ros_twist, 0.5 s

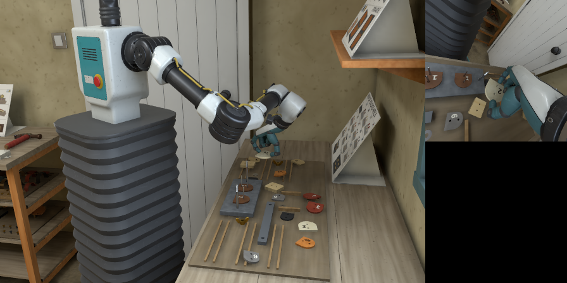R 338 -367 940, 0 -1 -100, 3 100 -1, 29, tips 16 17 108, 16 77 109, 6 45 63, -10 43 56, -22 42 51. Base. Camera -810 -1215 1486, 68 66 -32, 68 -73 -4

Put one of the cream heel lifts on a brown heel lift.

twist: {linear: {x: -0.139, y: 0.053, z: -0.079}, angular: {x: 0.00, y: -0.01, z: 0.96}}
gripper: {position: 0.014}
thumb: {thumb_x: -0.002, thumb_y: 0.000, thumb_z: -0.001}
index: {index_x: 0.000, index_y: 0.000, index_z: 0.000}
middle: {middle_x: 0.000, middle_y: 0.000, middle_z: 0.000}
ring: {ring_x: 0.000, ring_y: 0.000, ring_z: 0.000}
little: {little_x: 0.000, little_y: 0.000, little_z: 0.000}
cmd_vel: {linear: {x: 0.000, y: 0.000}, angular: {z: 0.000}}
